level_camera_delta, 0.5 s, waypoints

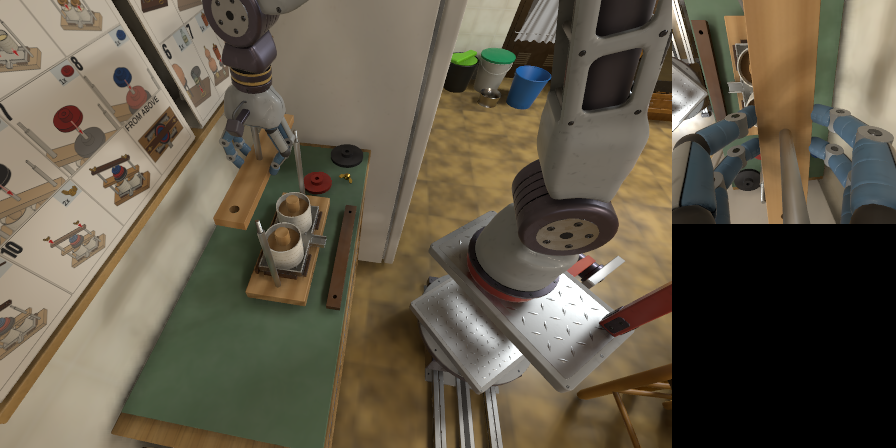R -144 381 455, -12 99 2, -98 -12 17, 45, tips 19 -29 146, 18 31 146, -18 31 146, -18 -30 146. Base. Camera 688, 0 79 61, 100 0 0

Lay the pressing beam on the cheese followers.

R532496494499500495485t500536484i500449474m500449474r500550473
